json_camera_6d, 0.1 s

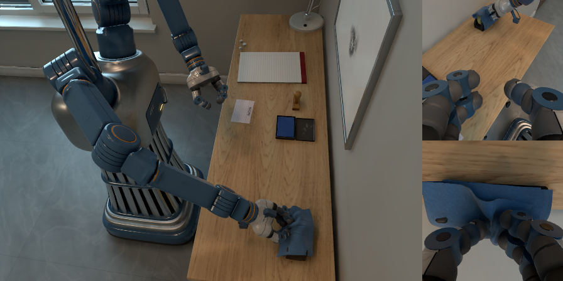R 212 251 986, 84 41 36, 13 -80 59, 12, tips 0 -18 116, 15 17 117, -15 17 117. L 7 -132 1109, 43 90 2, -87 42 -24, 26, tips 0 25 116, 15 -23 117, -15 -23 117. Camera 1811, -9 -62 -78
{"right": {"position": [0.212, 0.251, 0.986], "rotation": [-0.527, 0.449, 0.722, 0.132, -0.796, 0.591], "gripper": 0.012, "thumb": [0.000, -0.018, 0.116], "index": [0.015, 0.017, 0.117], "middle": [-0.015, 0.017, 0.117]}, "left": {"position": [0.007, -0.132, 1.109], "rotation": [0.225, -0.086, -0.971, -0.875, 0.421, -0.240], "gripper": 0.026, "thumb": [0.000, 0.025, 0.116], "index": [0.015, -0.023, 0.117], "middle": [-0.015, -0.023, 0.117]}}

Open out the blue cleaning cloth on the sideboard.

{"right": {"position": [0.212, 0.252, 0.985], "rotation": [-0.526, 0.448, 0.723, 0.132, -0.796, 0.590], "gripper": 0.004, "thumb": [0.000, -0.013, 0.116], "index": [0.015, 0.013, 0.117], "middle": [-0.015, 0.013, 0.117]}, "left": {"position": [0.007, -0.132, 1.109], "rotation": [0.225, -0.086, -0.971, -0.875, 0.421, -0.240], "gripper": 0.026, "thumb": [0.000, 0.025, 0.116], "index": [0.015, -0.024, 0.118], "middle": [-0.015, -0.024, 0.118]}}
